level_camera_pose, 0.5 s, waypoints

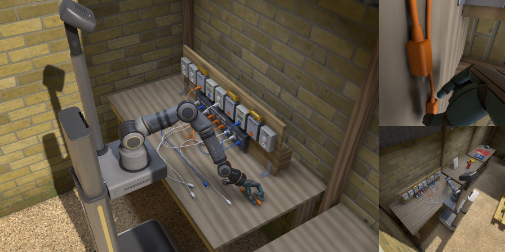R 300 1303 1063, 34 64 -68, 89 0 45, 18, tips 13 18 104, 13 60 105, 5 37 62. Base. Camera 1318, -1 63 78, 100 1 0
R575826516534564432589500545018t500500500i500500500m500500500 B500500500

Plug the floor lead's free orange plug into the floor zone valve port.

R575826516534565432589500545006t499507500i500489500
